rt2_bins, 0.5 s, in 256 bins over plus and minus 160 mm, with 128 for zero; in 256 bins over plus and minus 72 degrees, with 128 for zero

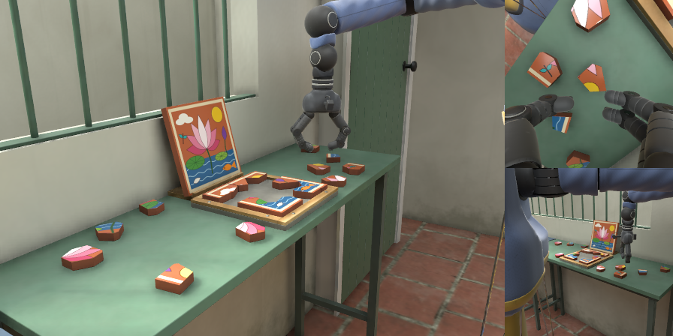R 454 -553 862, 2 1 -100, 100 0 2, 45, tips 0 -35 159, 15 33 160, -15 33 160. Base. Camera 753 712 1189, -7 -96 -28, -100 8 -2

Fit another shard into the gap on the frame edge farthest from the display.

0 86 71 114 128 129 107 179 128 128 128 128 128 128 128 128 128 128 128 128
